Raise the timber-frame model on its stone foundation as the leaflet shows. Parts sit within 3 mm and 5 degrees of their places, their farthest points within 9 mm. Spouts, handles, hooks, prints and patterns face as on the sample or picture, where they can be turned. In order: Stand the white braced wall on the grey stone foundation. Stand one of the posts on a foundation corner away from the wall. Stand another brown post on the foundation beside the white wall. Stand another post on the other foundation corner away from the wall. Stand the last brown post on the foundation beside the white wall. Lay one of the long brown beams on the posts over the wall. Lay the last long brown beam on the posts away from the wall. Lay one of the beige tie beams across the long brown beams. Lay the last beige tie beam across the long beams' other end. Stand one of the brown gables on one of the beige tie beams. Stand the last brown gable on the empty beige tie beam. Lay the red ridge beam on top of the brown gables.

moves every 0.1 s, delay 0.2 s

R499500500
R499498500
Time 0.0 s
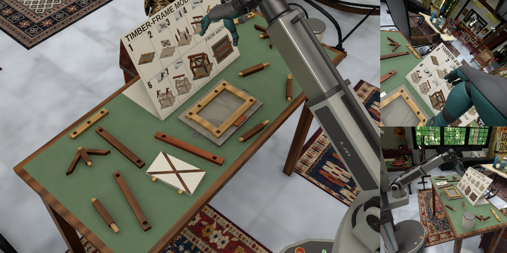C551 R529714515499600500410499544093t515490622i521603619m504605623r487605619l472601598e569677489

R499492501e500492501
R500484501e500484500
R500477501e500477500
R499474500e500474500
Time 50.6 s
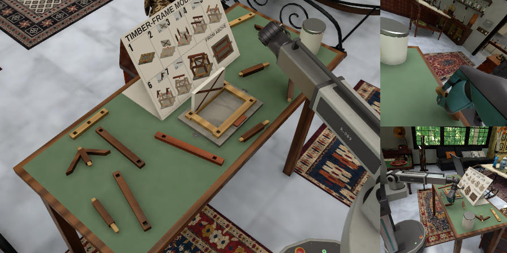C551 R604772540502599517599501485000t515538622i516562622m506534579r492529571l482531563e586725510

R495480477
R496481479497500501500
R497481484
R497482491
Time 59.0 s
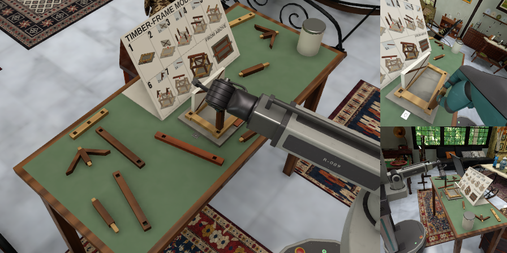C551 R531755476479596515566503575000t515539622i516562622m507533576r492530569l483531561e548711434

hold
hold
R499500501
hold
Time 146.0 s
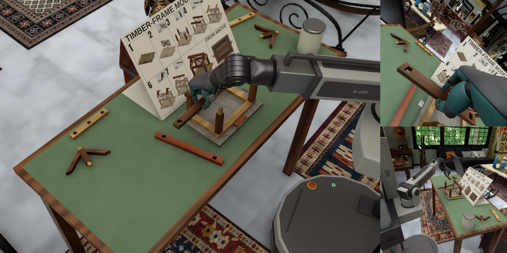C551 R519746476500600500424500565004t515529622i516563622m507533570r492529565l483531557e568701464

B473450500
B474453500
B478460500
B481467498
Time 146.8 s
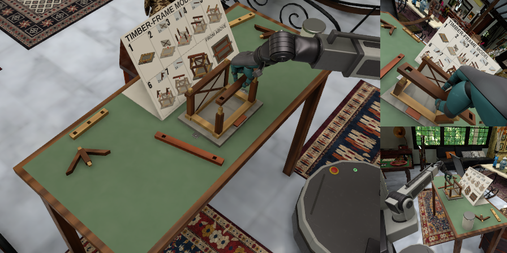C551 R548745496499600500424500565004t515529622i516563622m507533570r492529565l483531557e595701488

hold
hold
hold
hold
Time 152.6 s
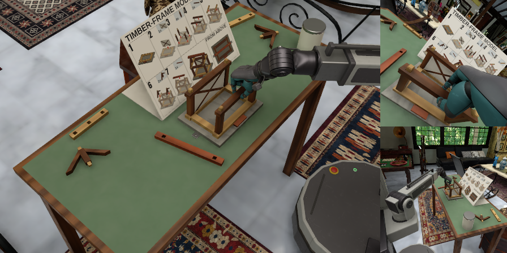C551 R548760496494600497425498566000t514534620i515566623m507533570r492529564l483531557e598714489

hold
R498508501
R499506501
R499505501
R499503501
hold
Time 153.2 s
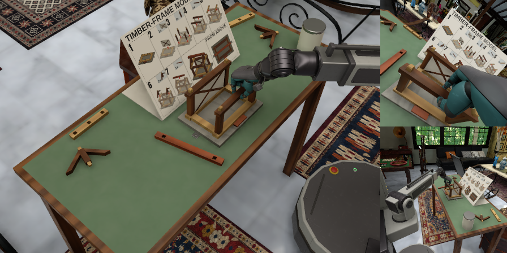C551 R548760496494600497425498566000t514535620i515566623m507533570r492529564l483531557e599714489

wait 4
R499504499500500500500
R499505498500501501500
R498506497
R498506498500500501500t508539476
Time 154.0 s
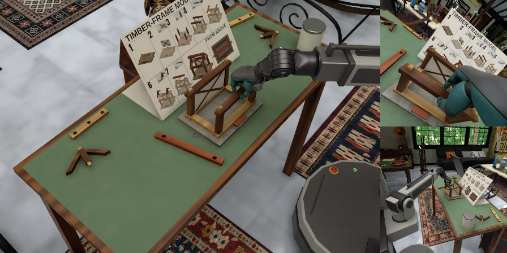C551 R548760495493600498425497566000t514535620i515567623m507533570r492529564l483531557e599715488

R498506498
hold
R499505501
R500505502
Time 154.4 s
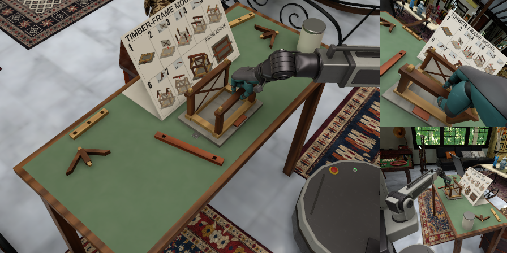C551 R548760495492600498426495567000t513536620i515567623m507533570r492529564l483531557e599715487

R500504502
R500503502
R500503502
hold
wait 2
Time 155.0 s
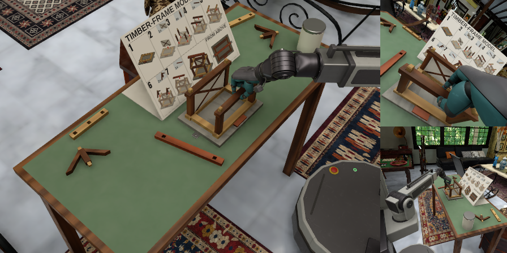C551 R548760495492600498425495566000t514536620i515567623m507533570r492529564l483531557e600715488

hold
hold
R501503501
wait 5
R500504502t504521490i505471491r500500499
Rt500499500i500499500r500501500
Ri500501500r499500500
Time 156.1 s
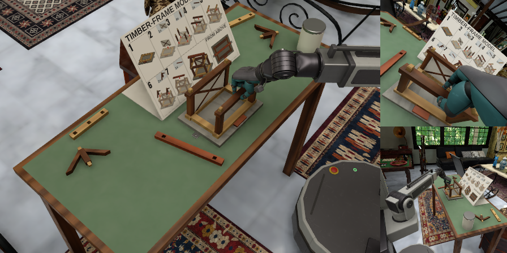C551 R548760495492600498425495566000t514536620i515567623m507533570r492529564l483531557e600715488

R499503501i500501500r500500499
Rt500500499i500501500r500500499
R499501502
Rt500496500i500504500m500500501r500500501l500500501
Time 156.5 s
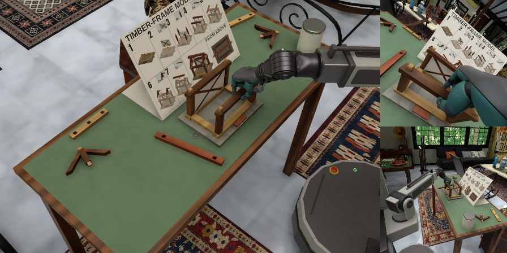C551 R548760495492600498425496566003t514533620i515570623m507533570r492529565l483531557e600715488

R500499502t501487501i500509500m500502505r499500506l500500502
R500496502t501483502i500511500m500501510r499501507l499500508
R500492505t501484502i500511500m500500509r499501505l500500506
R500488512500501500500m499502509r499502507l500501509
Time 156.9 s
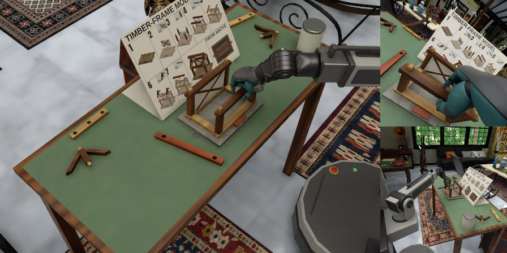C551 R549759495492600498425496566018t515523621i515578623m507534575r492529570l483531560e600714488

R501487521i500503500r500501503l500500505
R502489533500502501500i500499500m499503505r500501503l500500505
R502492544500503501500i500498500r500500502l500501502
R503497551500504500500i500498500r500500502l500501502
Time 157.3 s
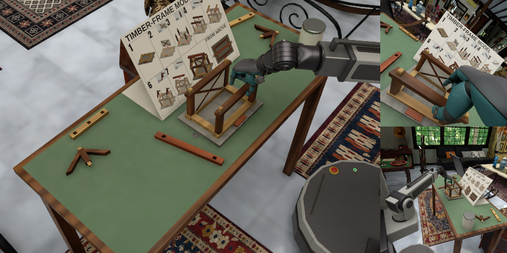C551 R550753505491600498427495568031t515513622i515583623m506536584r492531576l482531568e601710494

R504501556500504500500m500500502l500501502
R504504557500503500500i500499500l500501502
R504505558501503500500
R504507557501504499500
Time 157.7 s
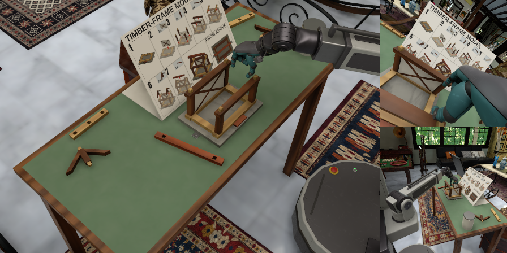C551 R551752524491600498430495571031t515513622i515582623m506536586r492531578l482532569e602709510

R504508556501504499500
R504508557501504499500l500500501
R504509557501504499500
R504510557501503499500
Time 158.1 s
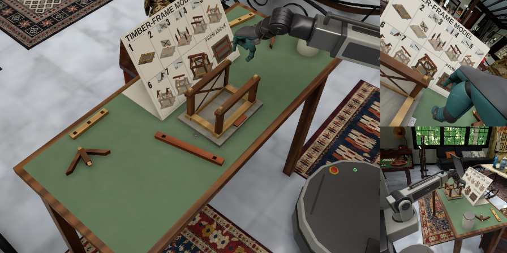C551 R554755550492600499434495575030t515513622i515581623m506536587r492531578l482532570e602711528

R504511556501503499500
R504512556501503499500
R504513555501503499500
R504514555501503498500
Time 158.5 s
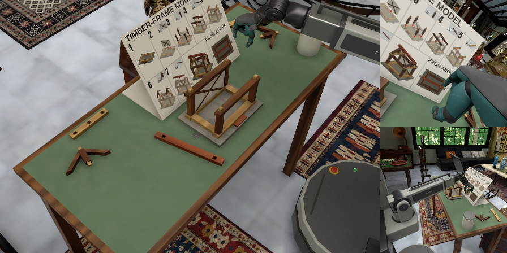C551 R556758571493600500437496578030t515514622i515581623m506536587r492531578l482532570e602714546

R504515555
R504516555500502499500
R504517555500502499500
R503518554500502498500
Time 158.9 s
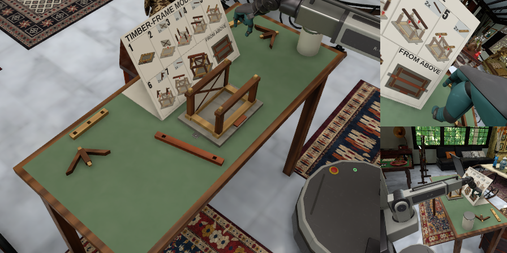C551 R558764593495600501439497579030t515514622i515581623m506536587r492531578l482532570e601719565

R504518553
R504519554501501499500
R504521554500501499500
R503521552500501499500
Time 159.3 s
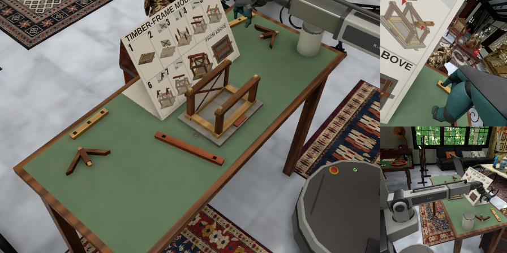C551 R560771616497600501441498581030t515514622i515581623m506536587r492531578l482532570e600724584

R503522550500501499500
R504521544
R503518535500501499500
R501513522
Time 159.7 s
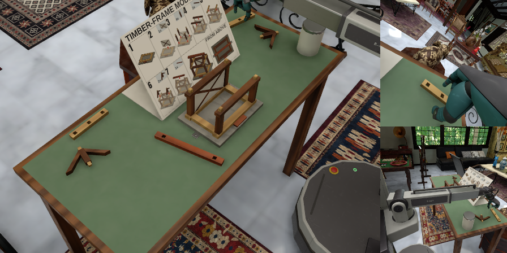C551 R562780637499600500442499581030t515514622i515581623m506536587r492531578l482532570e599731603

R500508513
R500504506
R500503503
hold
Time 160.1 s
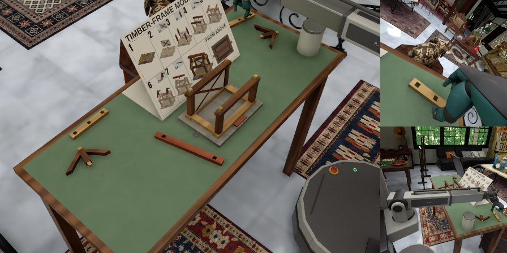C551 R562782642499600500442500582030t515514622i515581623m506536587r492531578l482532570e599734608

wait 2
R500507501t500503500i500496500
R500513502t500506500i500493500
R500517502t500510500i500490500
R499519502501500499500t500509500i500489500
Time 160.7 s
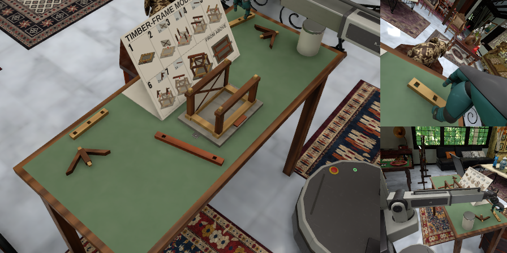C551 R563784642499600500442499582028t515515622i515580623m506536587r492531578l482532570e599736608

R499518501t500507500i500488500
R499515501500500500500i500493500
R500511501t500505499i500495499
R500508501t500505500i501496500
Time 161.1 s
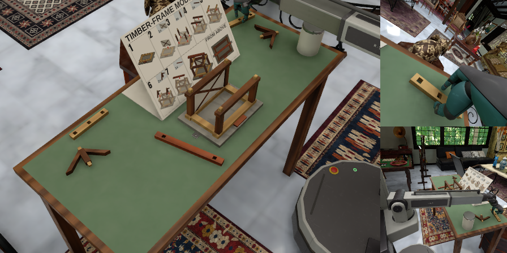C551 R562791642500600501442499582011t515525622i515565623m506536587r492531578l482532570e599741608

hold
Rt500501499i500503500
Rt500505498i500498499m500499498r500500498l501500499
Rt501509497i501492499m500498496r500499496l501499496
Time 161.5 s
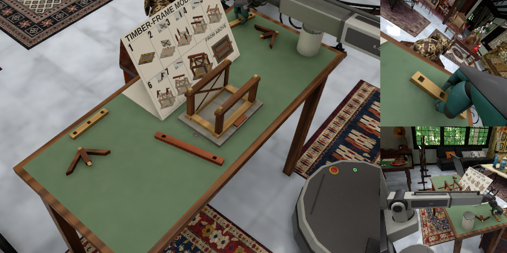C551 R563792642500600501442499582008t515528623i516564623m506536587r492531578l482532570e599742608

Rt501511497i501490498l502499496
Rm501498496r500499496l502499496
Rt501511497i501489498m501498496r500499496l502500496
Rm501498496r500499496l501499496
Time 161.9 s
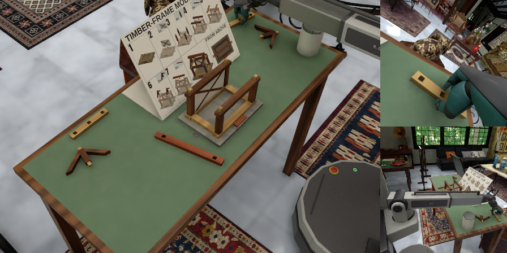C551 R563792642500600501442499582005t515530621i516564622m506534583r492530575l483531567e599743608

Rm500499496r500499496l501499496
Rt501512497m500499496r500499496l501499496
Rm500499496r500499496
R500497501m500499496r500499496
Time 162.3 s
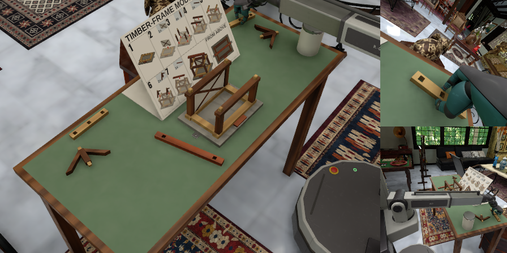C551 R563792642500600501442499582004t515529622i516563622m507533579r492529571l484530562e599743608

R500490501m500499496r500499496l500501499
R501480498500498500500
R501473494500495499500t501513496m500500497r500500496l500501499
R502466486499492499500
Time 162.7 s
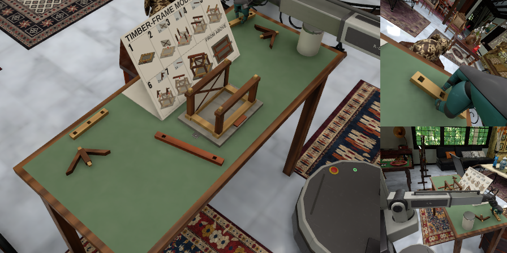C551 R563789642500600501442499582003t515529622i516563622m507531574r492528567l484530558e600738607

R503463479499489499500
R503464469499486499500m500501498
R502467462500484499500
R501472457500484500500
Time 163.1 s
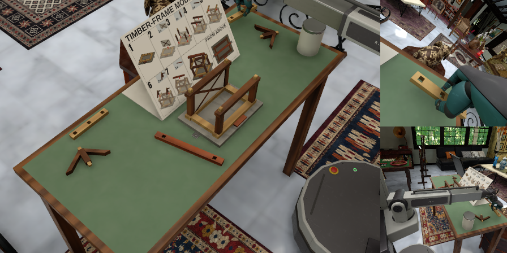C551 R564774635501600501432500573003t515529622i516563622m507532572r492528565l483531557e603725602

R499475454499484500500
R497479450499484499500
R496482450499484499500
R495485449499483500500
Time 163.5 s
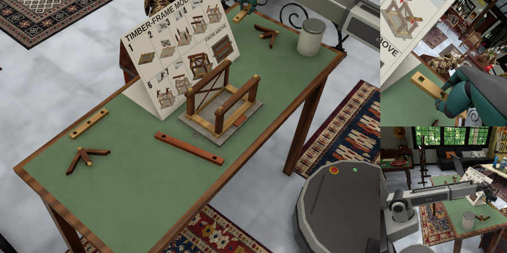C551 R564761616501600502417500556004t515529622i516563622m507532570r492528565l483531557e607715589

R493487448499483500500
R491488448500483500500
R491489447500483500500
R490490447499482501500
